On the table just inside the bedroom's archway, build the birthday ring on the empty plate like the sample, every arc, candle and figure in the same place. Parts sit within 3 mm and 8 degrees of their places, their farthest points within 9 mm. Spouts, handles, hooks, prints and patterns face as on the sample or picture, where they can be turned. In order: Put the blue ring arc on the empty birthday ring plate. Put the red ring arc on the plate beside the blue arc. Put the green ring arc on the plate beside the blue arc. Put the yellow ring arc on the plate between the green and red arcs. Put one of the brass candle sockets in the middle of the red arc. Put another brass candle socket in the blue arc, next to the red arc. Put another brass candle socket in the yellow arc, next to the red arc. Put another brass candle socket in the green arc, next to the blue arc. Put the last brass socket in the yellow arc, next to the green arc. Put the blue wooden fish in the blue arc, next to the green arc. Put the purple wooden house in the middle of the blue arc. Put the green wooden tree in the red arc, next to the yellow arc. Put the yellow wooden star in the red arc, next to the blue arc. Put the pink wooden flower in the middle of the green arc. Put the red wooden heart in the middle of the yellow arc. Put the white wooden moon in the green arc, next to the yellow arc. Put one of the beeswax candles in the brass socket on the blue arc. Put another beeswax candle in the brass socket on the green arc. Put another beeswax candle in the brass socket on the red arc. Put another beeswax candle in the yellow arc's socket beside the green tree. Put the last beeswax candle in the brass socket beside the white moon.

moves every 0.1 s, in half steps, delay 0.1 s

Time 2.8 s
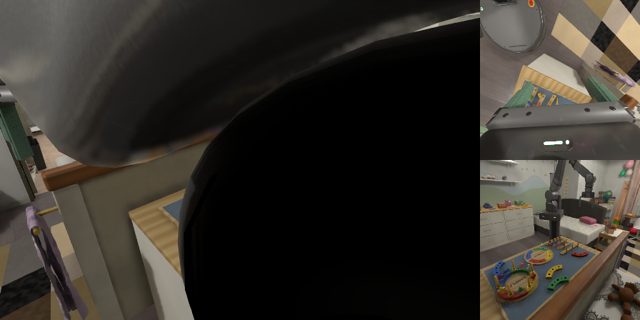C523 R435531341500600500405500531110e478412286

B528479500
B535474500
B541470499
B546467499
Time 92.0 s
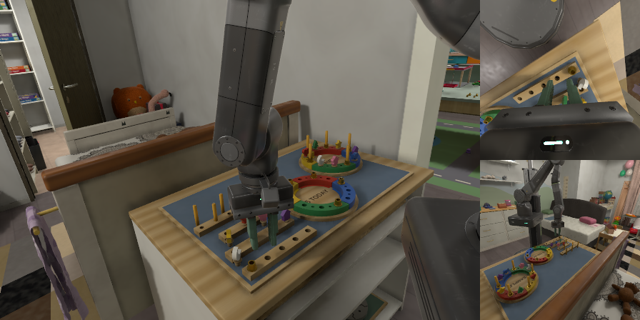C523 R501592360500600500403500477026e503443341

R482506484
R495506496
R502506501
R502506501
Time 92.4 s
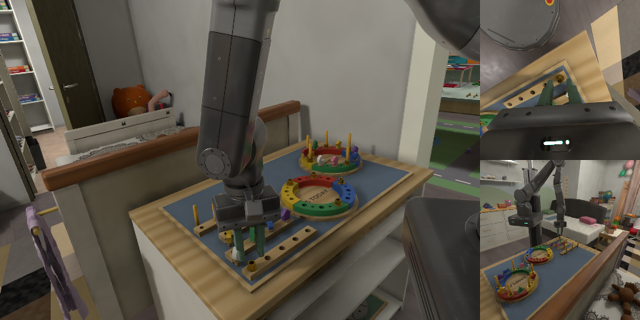C523 R497594357501600500403501476026e501445339

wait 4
R502500501
hold
R502500501
hold
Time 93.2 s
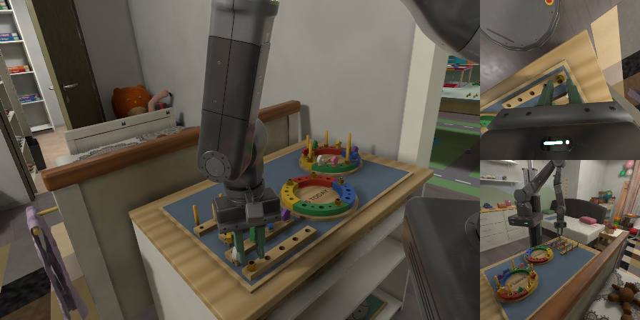C523 R497595358500600500403500476026e501445339

hold
R501512503
R503524503499498502500
R501526503
R502520501
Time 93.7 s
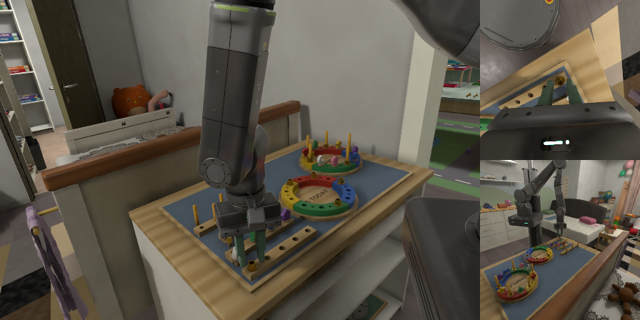C523 R497599358500600500403500475026e499449341

hold
hold
R502500501500500500474
hold
hold
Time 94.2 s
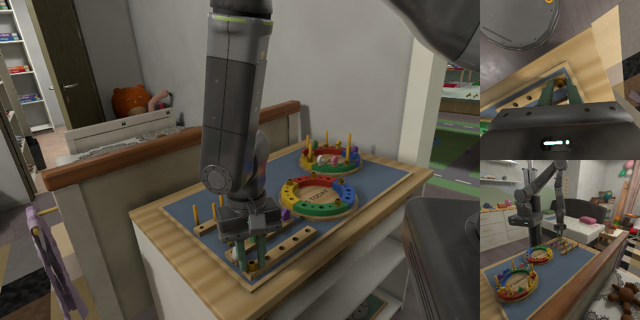C523 R497600358500600500403500475026e498451341

hold
hold
hold
hold
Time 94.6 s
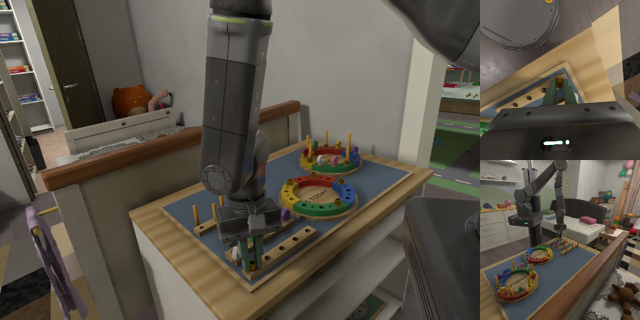C523 R497600358500600500403500475014e498451341

hold
R503480499
R503460499
R503442499
R502434505
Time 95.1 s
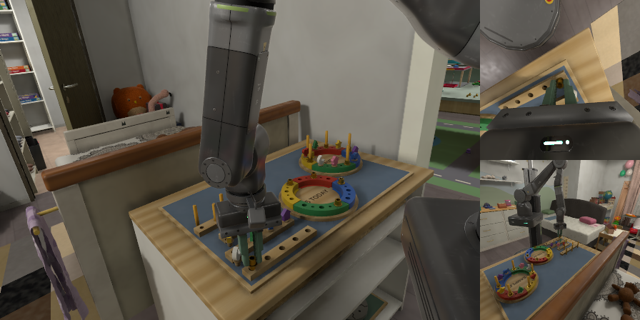C523 R498595358500600500403500475014e503444339

R517440533
R533458563
R543478581
R545492589
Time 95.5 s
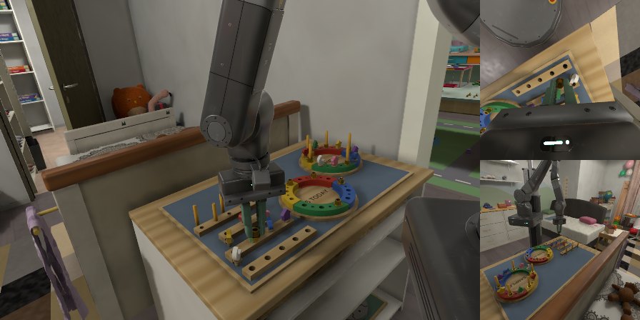C523 R502583367500600499403499475014e514436346

R546500591
R547502589
R547502589
R547502587
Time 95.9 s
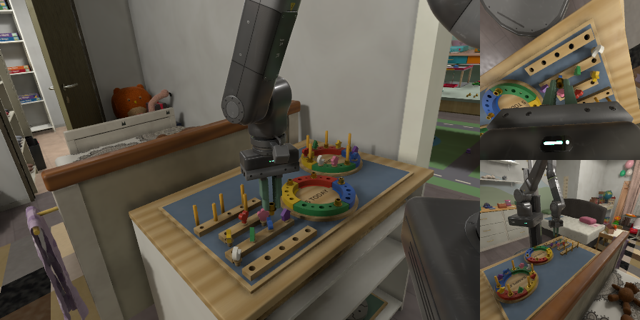C523 R512583387500600499403499475014e522437361

R545502587
R544504584
R539510576
R532518562
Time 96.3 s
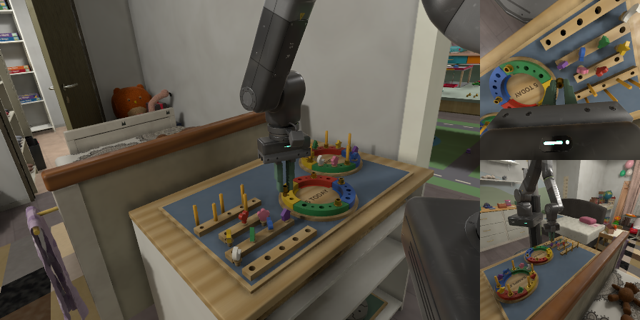C523 R521584404500600499403499475014e529440371

R520526536
R509530514
R503522503
R500510500
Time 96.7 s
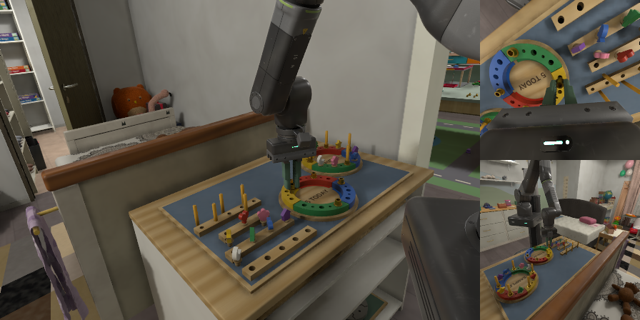C523 R526591413500600499403500475014e531446379

R501504498
R501504498
hold
R501500498
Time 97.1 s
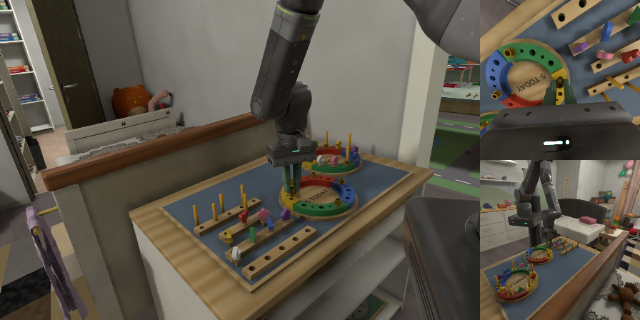C523 R526592413500600500403500475014e530447380

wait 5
R499498497
hold
hold
hold
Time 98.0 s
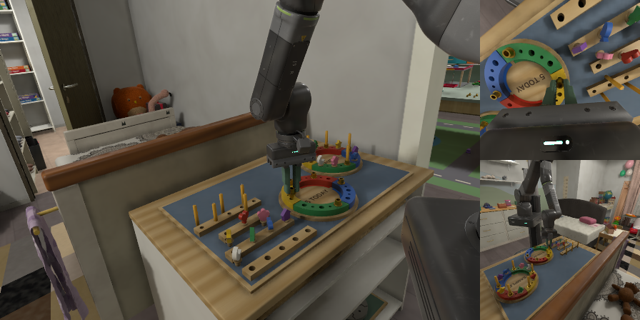C523 R526592413500600500403500475014e530447380

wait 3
R503500499
R502502501
R501506503
R499508502
R501508498
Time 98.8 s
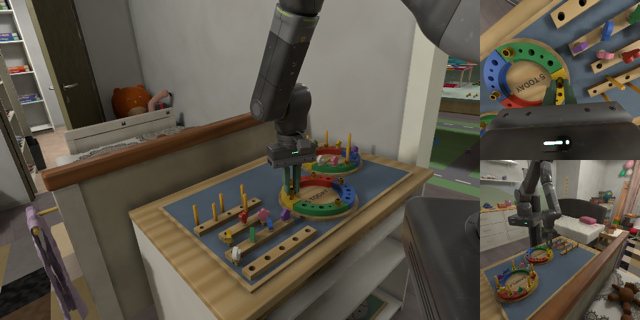C523 R526593414500600500403500475014e530448380

R501506498
R501506498
R501508498
R501510498
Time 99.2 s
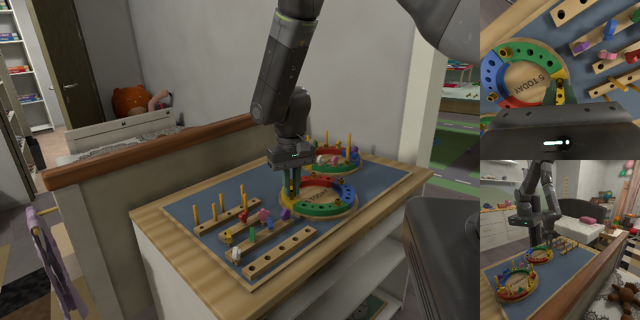C523 R526595414500600500403500475014e529449381

R501512498
R501512498
R501514498
R503514499
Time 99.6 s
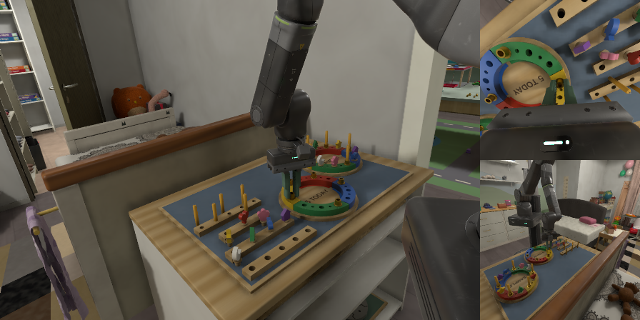C523 R526596414500600500403500475014e529451382

R503514499
R501514498
hold
hold
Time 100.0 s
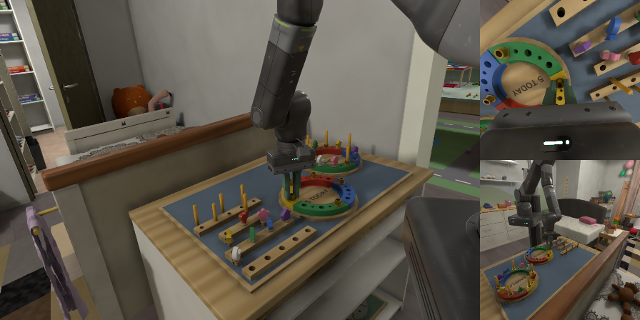C523 R525597414500600500403500475014e528452382

R503506499
R503500499500500500512
R503498499
hold
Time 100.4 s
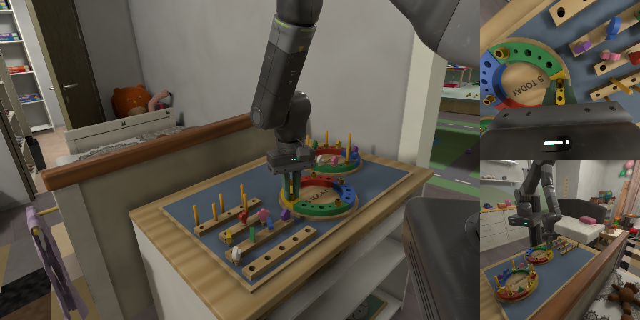C523 R525597414500600499403500475014e529451382

hold
hold
R501498498
R499494497
R500478496
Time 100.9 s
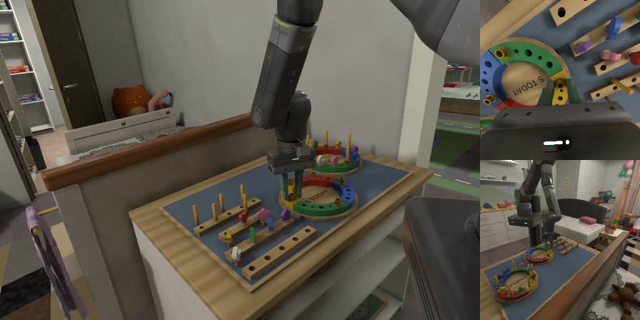C523 R526597414500600500403500475026e529451382

R497460490500502500495
R482458469502504501500
R466468444500506500500
R456482427500508500500
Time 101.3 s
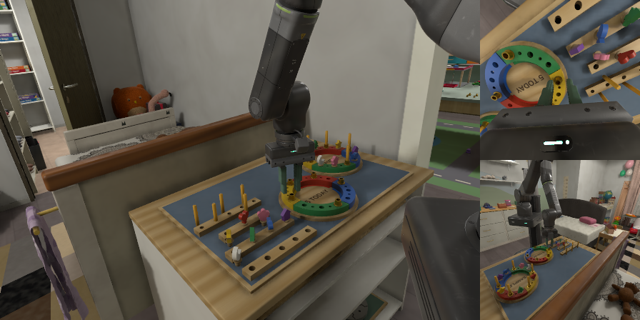C523 R523590409500600500403500477021e528444374

R454492420500510500500
R456500425500512500500
R461504435499512502500
R470508452499508502500
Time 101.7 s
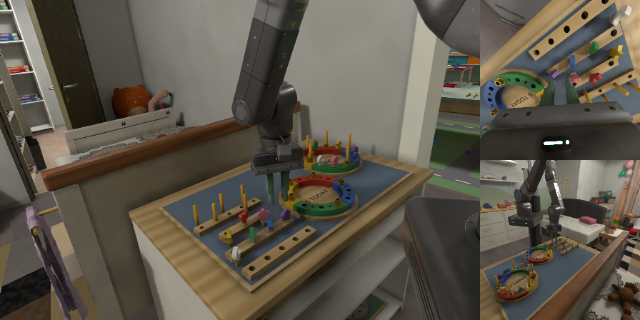C523 R514588395500600500401501484021e521442366

R482512465500506500500
R492512482
R498508495
R500506500
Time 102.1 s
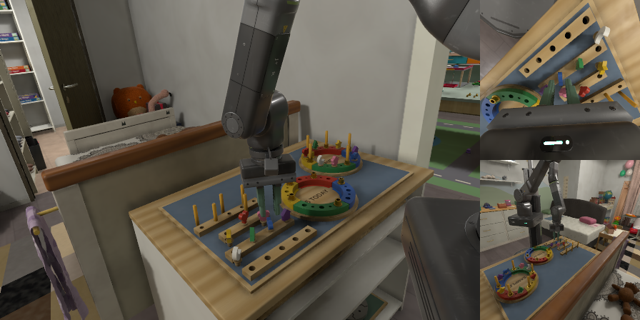C523 R509591387500600501401500489021e515443361

R500506500
hold
hold
hold
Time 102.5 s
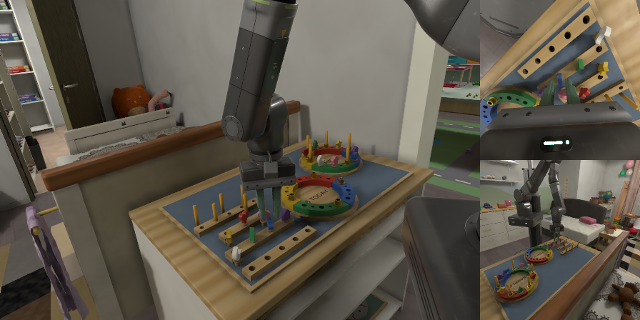C523 R509592387500600500401500489021e514444361

hold
hold
R502500501
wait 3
R502510501
R502522501
R502528501
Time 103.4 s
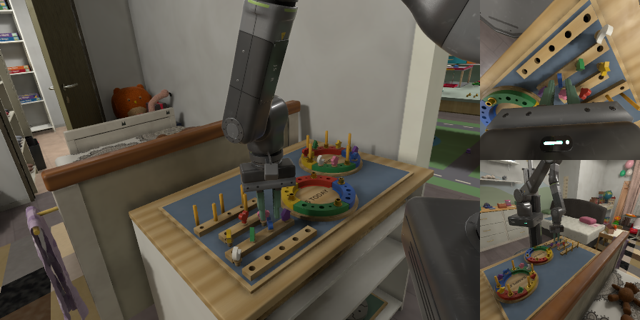C523 R509594387500600500401500489021e514445362

R503528499
R503522499
R502514501
R500506500
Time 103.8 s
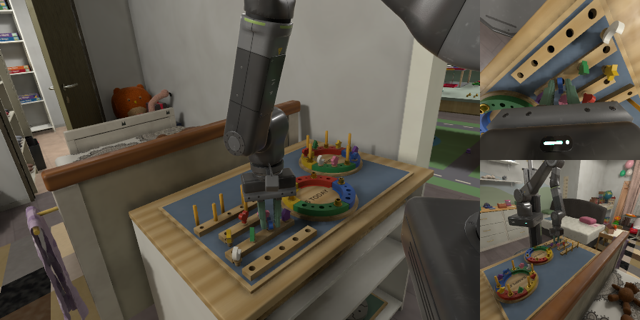C523 R509599387500600500401500489021e511450365

R501502498
hold
R503500499500498500479
hold
